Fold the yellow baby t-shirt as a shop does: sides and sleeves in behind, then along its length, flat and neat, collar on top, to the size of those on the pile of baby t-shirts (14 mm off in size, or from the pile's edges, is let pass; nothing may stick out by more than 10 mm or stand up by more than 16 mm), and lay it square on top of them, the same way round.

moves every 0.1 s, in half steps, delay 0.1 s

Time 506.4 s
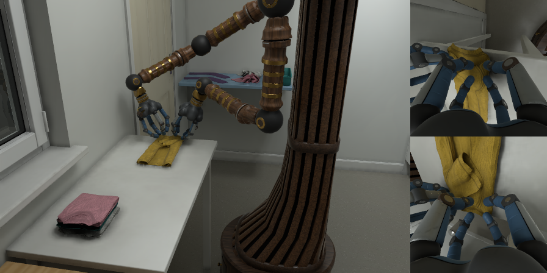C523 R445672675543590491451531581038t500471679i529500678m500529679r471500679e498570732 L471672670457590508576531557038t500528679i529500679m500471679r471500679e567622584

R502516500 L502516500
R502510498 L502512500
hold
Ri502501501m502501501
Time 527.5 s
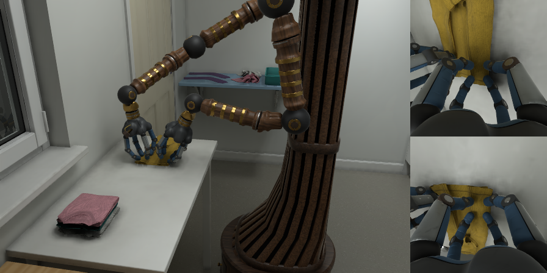C523 R432676618519598496446514583037t500471679i528500679m500528679r471500679e491565685 L459675612456589509576532557038t500529679i528500679m500472679r471501679e590619575

R505506503 L502506502
Ri502500501 Lr499500500
Rm501502501
Ri503500501 Lt500502501
Rm501502502
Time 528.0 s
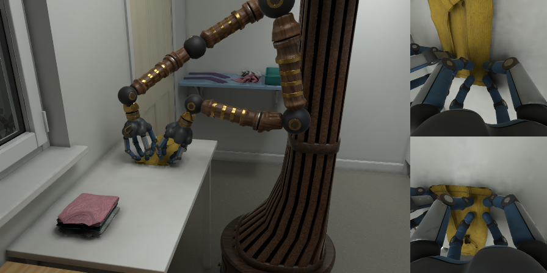C523 R432676618518598496445513583036t500471679i527500678m499527678r471500679e491566684 L459675612456589509576532557036t500527678i528500679m500472679r472499678e590619575

Rm502503502 Lt500503501r498501501
Ri504501502
hold
R504502501i504501502 Lt500503501
R504492501m502504503 L502492500t500504502r497501502
R504482501i505501502m502504503 L502480500
R502472502m501504502 L500472502t500501501r498501501
R502468502i499500500m500500499 L500468502t500498499r501500499
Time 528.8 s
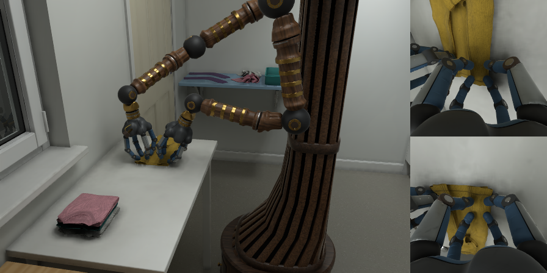C523 R432675618519598497445513583039t500471679i530500680m501530680r471500679e491565685 L459674612456589509576532557040t500531680i528500679m500472679r470500680e590620575

R503474493500500502500m499498498 L501474494
R502484486501500504500i497500499 L499482484
R501494480501500504500e496490476 L499494478
R499504480501500504500 L499506478
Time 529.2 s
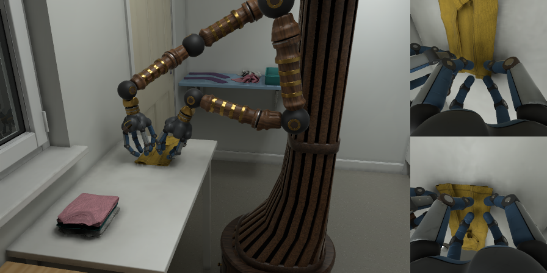C523 R432670616517598497445512583038t500471679i530500680m500529679r471500679e489564687 L459668610455589509576532557038t500529679i528500679m500472679r471500679e590620575

R498516488 L500516488
R501522496 L502522498
R502522502 L502524502
R505520503 L503522504e497500492
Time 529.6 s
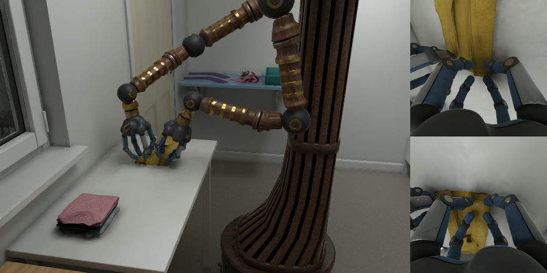C523 R431673613516599497445511583038t500471679i529500679m500529679r471500679e490564682 L458671607456589509576532557038t500529679i528500679m500472679r471500679e590619575

R505518503 L502516502
R502512502 L502510502
L502506502
R504506501i502500501
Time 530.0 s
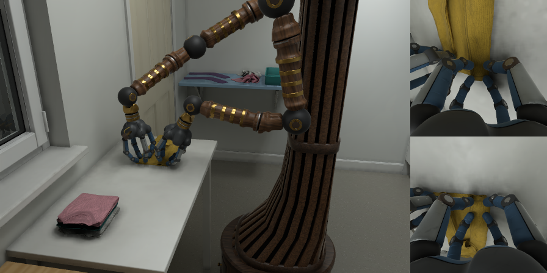C523 R431676613515599497445511583037t500471679i527500678m499528678r471500679e491565679 L458675607455589509576532557037t500528678i528500679m500472679r472500678e590619574

Rm501501501
Lt500502501r498501501
Ri503500502m502502502
Ri504500502
Rm502503502 Lt500503502r498501502
Ri504501502
R506502501i505501502m502504502 Lr497501502
R506494501
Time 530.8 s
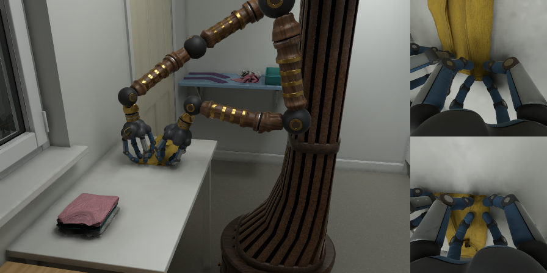C523 R431676613515599497445511583036t500471679i527500678m499527678r471500679e491565679 L458675607456589509576532557037t500528679i528500679m500472679r473499679e590619574

R504482501500500500500m502504502
R503472504500500502500i504500502
R504468510501500504500i500499500m500501500 Lt500504501r496501501
R510474523i498500499m499498499
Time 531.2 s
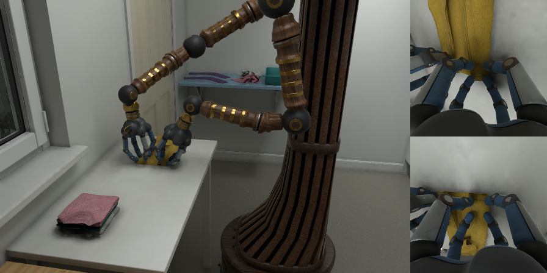C523 R431673613514599497445510583040t500471679i532500680m501531680r471500679e490564683 L458675607456589509576532557037t500528679i528500679m500472679r473500679e590619574

R516482538500500502500i497500499e492496562 Lt500504502
R521486553500500502500e494498576 Lr496501502
R524484563500500502500e501502585 Lr495501502
R527484569500500502500e508504588
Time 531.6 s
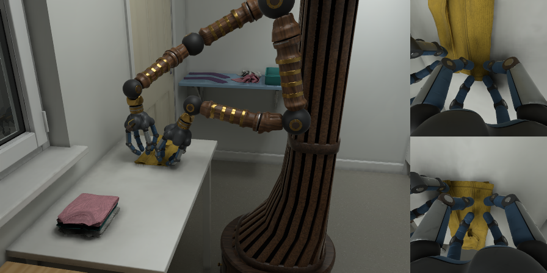C523 R434669620511599498445508583038t500471679i529500679m500529679r471500679e489564698 L458675607456589509576532557037t500528679i528500679m500472679r472500678e590620574

R530486572501500504500e510504590
R532488576501500504500e514504591 Lt500504502
R535490578500500502500e520504588
R536492575502500502500e525504583 L502504500
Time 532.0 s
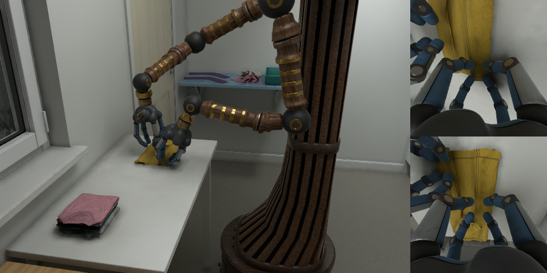C523 R440666636508600498445506583038t500471679i529500679m500529679r471500679e491564719 L458675607456589509576532557037t500528679i528500679m500472679r472500679e590619574

R538496573503500504500e528504577 Lt500505502r495501502
R537500569503500504500e530504572
R539502565501500504500e531504566
R538506559501500504500e530504560
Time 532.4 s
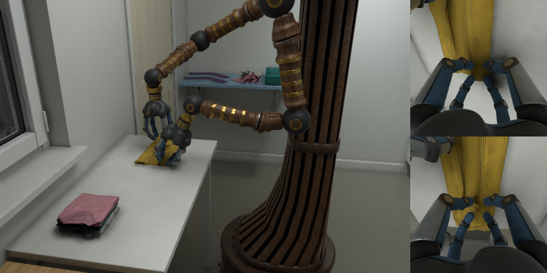C523 R448665652504600499444503583038t500471679i529500679m500529679r471500679e498565737 L458675607456589509576532557037t500528679i528500679m500472679r471500679e590619574

R535506553503500504500
R533508545
R531510540502500502500
R525510532
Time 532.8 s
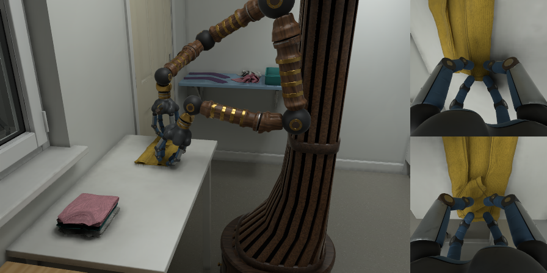C523 R455667664501600499444501583038t500471679i529500679m500529679r471500679e505566750 L458675607455589509576532557037t500529679i528500679m500472679r471500679e590620574

R522510523500500502500 Lt500505501
R512516512e507502507
R505526503
R500530498 Lr496501502
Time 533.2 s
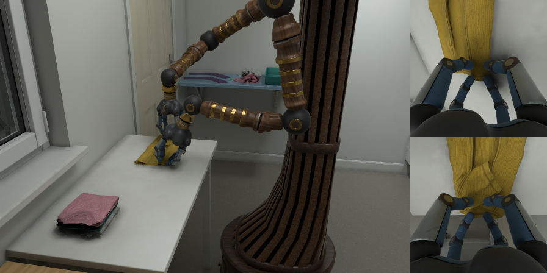C523 R459670669500600500444500583038t500471679i529500679m500529679r471500679e509568755 L458675607455589509576532557038t500529679i528500679m500472679r471500679e590619574

R502530498
R502522500
R502518502 Lt500503502
hold
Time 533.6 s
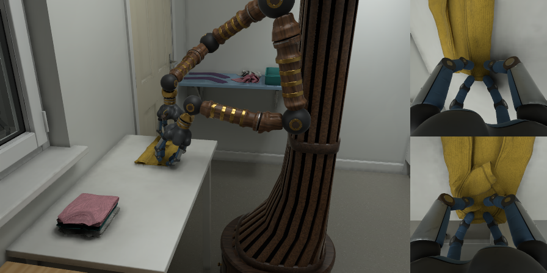C523 R459676669500600500444500583038t500471679i529500679m500529679r471500679e510570753 L458675607455589509576532557039t500530679i528500679m500472679r471500679e590619574

R502508502
Lt500503502r496500502
R502506502
R502494502t500498501i502500501
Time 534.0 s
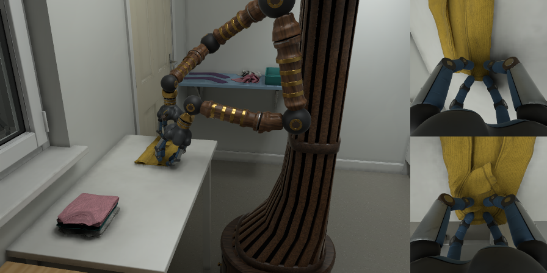C523 R459676669500600499444500583037t500472678i528500678m500529679r471500679e510571753 L458675607455589509576532557038t500529679i528500679m500472679r471500679e590619574

R502482500e490486502
R502472498
R499466496
R491470481t500501500i499500500 Lr496501502
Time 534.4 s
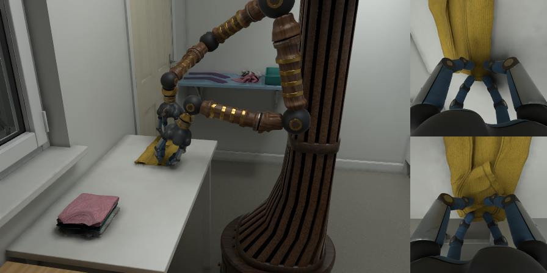C523 R459672669500600500444500583039t500470679i529500679m500529679r471500679e509569754 L458675607456589509576532557038t500529679i528500679m500472679r471500679e590619574

R480480465 Lt500503501
R477494457e471498456
R477504457e473500456
R486516474
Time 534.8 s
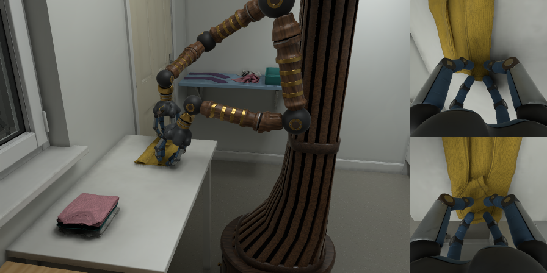C523 R455669662500600500444500583038t500471679i529500679m500529679r471500679e505568749 L458675607456589509576532557038t500529679i528500679m500472679r471500679e590619574

R496524490
R502526500
R502526502
R502522502 Lr495501501
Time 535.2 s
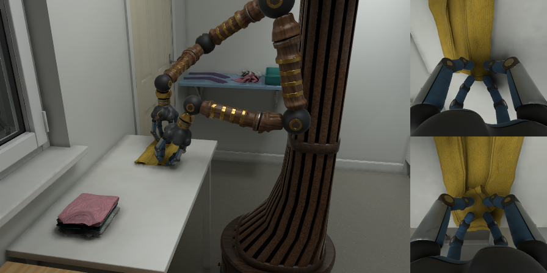C523 R453675660500600500444500583038t500471679i528500679m500529679r471500679e504570744 L458675607456589509576532557038t500529679i528500679m500472679r471500679e590620574

R502516500
Ri501500500
hold
Rt500499500
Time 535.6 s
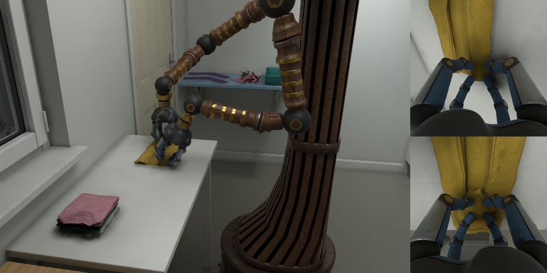C523 R453676660500600500444500583037t500472679i528500678m500528679r471500679e504571744 L458675607455589509576532557038t500529679i528500679m500472679r471500679e590619574

Lr496501502
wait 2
R502496500m500501500e496492501
R504482499i502500501
R504472499 Lr497501502
R504466497i501500500
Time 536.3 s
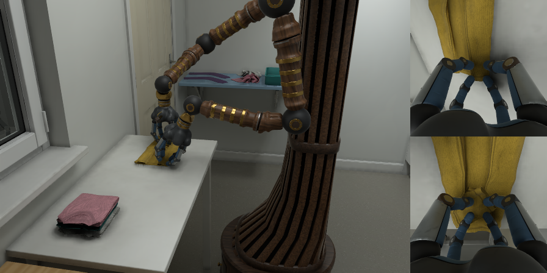C523 R453675660500600500444500583038t500471679i529500679m500529679r471500679e504570744 L458675607456589509576532557038t500529679i528500679m500472679r471500679e590619574

R504472487i499500500
R505480479
R506492473e487496480
R506504473
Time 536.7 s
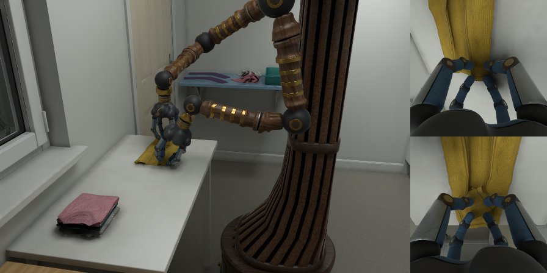C523 R454669657500600500444500583038t500471679i529500679m500529679r471500679e503568744 L458675607456589509576532557038t500529679i528500679m500472679r471500679e590619574

R503518483
R501526494
R502528500
R502526502
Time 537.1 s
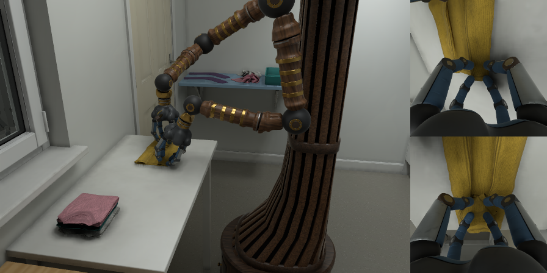C523 R454672653500600500444500583038t500471679i529500679m500529679r471500679e502570740 L458675607456589509576532557038t500529679i528500679m500472679r471500679e590619574

R502520502 Lt500502501
R502514500
Lr496501501
R502508500i501500500m500500501
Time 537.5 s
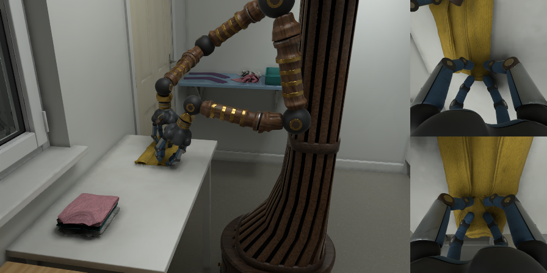C523 R455676654500600500444500583038t500471679i528500679m500529678r471500679e503572739 L458675607455589509576532557038t500529679i528500679m500472679r471500679e590619574

hold
R502506500
R502494500e494494501
R502482500m500501501e493488505
R502472500e495486509
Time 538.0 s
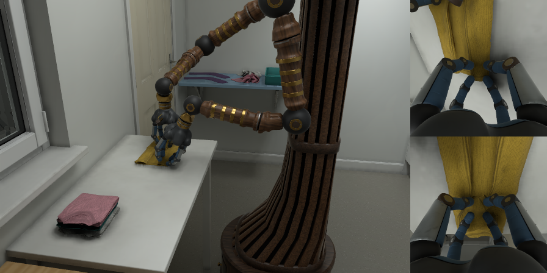C523 R455676654500600500444500583038t500471679i529500679m500528679r471500679e502571739 L458675607455589509576532557038t500529679i528500679m500472679r471500679e590619574

R504466497
R509472493m500500499
R516480485
R517492481
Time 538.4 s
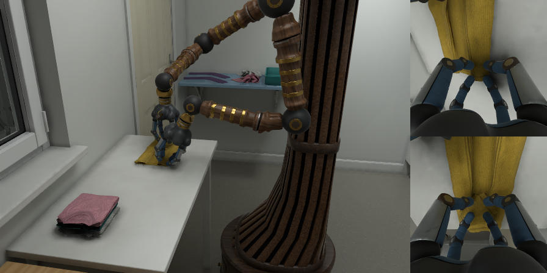C523 R455670653500600500444500583038t500471679i529500679m500529679r471500679e502569741 L458675607456589509576532557038t500529679i528500679m500472679r471500679e590619574

R517504481
R513518490 Lr497501502
R506526497 Lt500503501
R502528500e500508490
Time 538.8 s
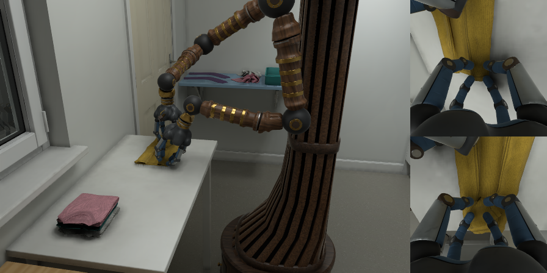C523 R458671649500600500444500583038t500471679i529500679m500529678r471500679e502570739 L458675607456589509576532557038t500529679i528500679m500472679r471500679e590619574

R500526500
R500520500
R502514500
R502510500m500500501
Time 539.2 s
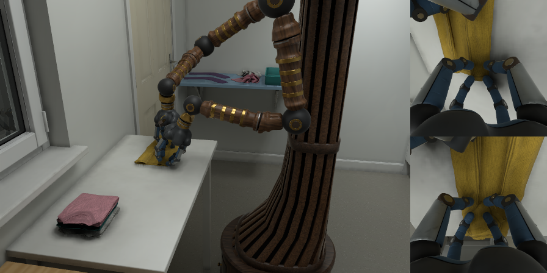C523 R458676649500600500444500583038t500471679i529500679m500529678r471500679e502572738 L458675607456589509576532557038t500529679i528500679m500472679r471500679e590619574

R502508500
hold
Rm500501501
hold
Rm500502501r499501501 Lr496501502
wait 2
R502494500 Lt500502501
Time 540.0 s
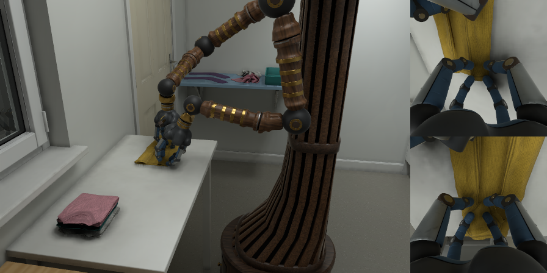C523 R458676650500600500444500583037t500471679i529500679m500528678r472500678e502572737 L458675607455589509576532557038t500529679i528500679m500472679r471500679e590619574

R502482500
R502472500m500502501r499501501 Lr496501501
R500464500t500497500i503500500m500503500r497500500e491482509
R492470499500500502500t500494500i506500500m500505500r494500500
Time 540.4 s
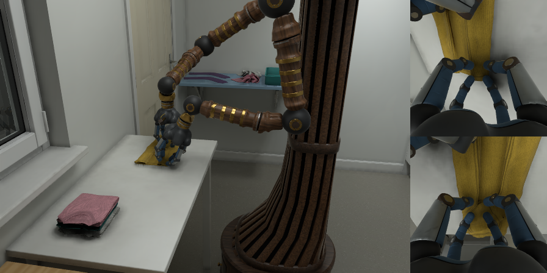C523 R458673649500600500444500583039t500471679i529500679m500529679r471500679e502572739 L458675607456589509576532557038t500529679i528500679m500472679r472500679e590619574

R479480497501500504500
R472484492501500504500 Lr496501502
R466484491501500506500
R462482488501500508500r500499500
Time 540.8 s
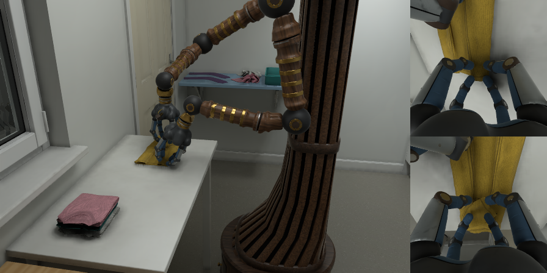C523 R454668649498600500444498583049t500465679i534500679m500534679r465501679e500569738 L458675607456589509576532557038t500529679i528500679m500472679r471500679e590619574

R459482484501500508500e480484477 L502502500
R458484476501500508500e477482471 L502494500
R457484472502500510500e481488467 L502482500
R458486466500500510500e482490462 L502472500
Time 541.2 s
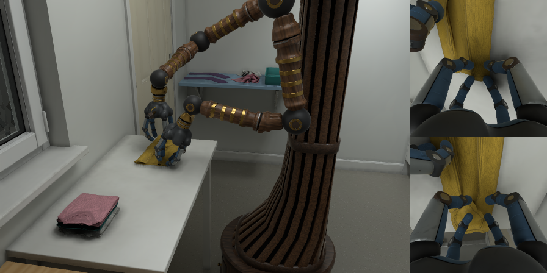C523 R445665645492600501445495583049t500465679i535500679m500534679r465500679e496566733 L458674607456589509576532557039t500530679i528500679m500472679r470500679e590619574

R460490462500500510500e481490458 L502468502t500502499i503500500m500497500r498500499
R463494457502500510500 L500478500t500504499i506500500m500494500r497499498
R466496453502500512500 L498488498
R468500448500500512500 L495492497498500502500
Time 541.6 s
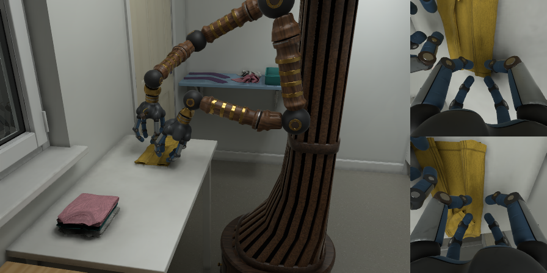C523 R435663637486599502445490583049t500465679i535500679m500534679r465500679e492564724 L458669607455589509576532557044t500533679i531500679m500469679r467501679e590620574

R471504446500500510500e489498441 L495492495
R475504443500500510500e488494437 L495490495
R477506445502500510500e492498436 L495490495
R481510446501500508500e497502440 L493490495498500502500
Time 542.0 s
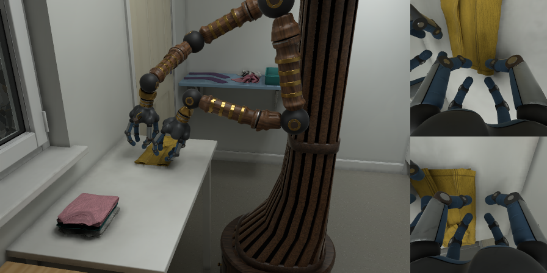C523 R428663625479598503446486583049t500465679i535500679m500534679r465500679e489563711 L457667606455589509575533557049t500534679i534500679m500466679r465500678e589620574

R486510450499500508500e499502443 L493490495
R489506457499500508500 L495490497
R493506467 L498492498
R497504482
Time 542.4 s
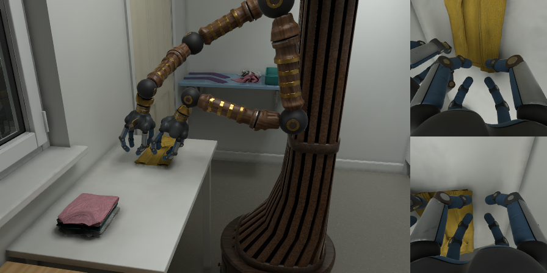C523 R423666614474596504447482583049t500465679i535500679m500534679r465500679e488563698 L455665605454588508575534557049t500534679i534500679m500466679r465500678e588620574

hold
hold
hold
R504498501500500502500
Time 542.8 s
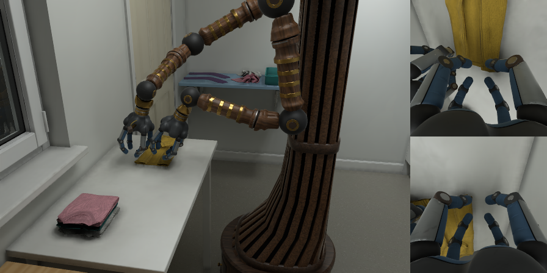C523 R423666611473596504447482583049t500465679i535500679m500534679r465500679e489563695 L455665604454588508575534557049t500534679i534500679m500466679r465500678e587620574

hold
L502498502
hold
hold
